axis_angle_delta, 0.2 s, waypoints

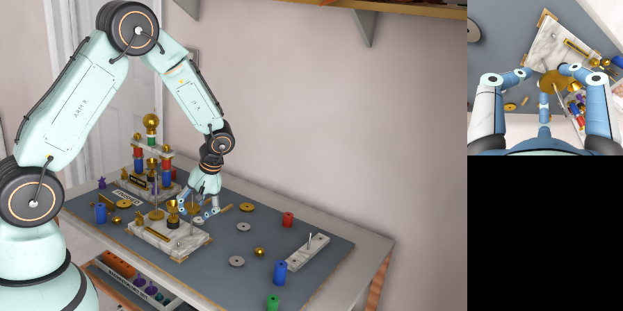R 398 -76 136, 0 26 -96, 1 96 26, 51, tips 0 -32 145, 32 15 146, -30 15 146. Base. Camera -351 -727 754, 74 53 -41, 60 -80 6

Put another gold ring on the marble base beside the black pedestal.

position: 0.0 0.0 -6.0; rotation: 1.00 -0.06 0.00 6.3; gripper: 3.6; thumb: 0.0 0.1 0.0; index: -0.5 0.0 -0.1; middle: 0.7 -0.1 -0.1
base: 0.0 0.0 0.0
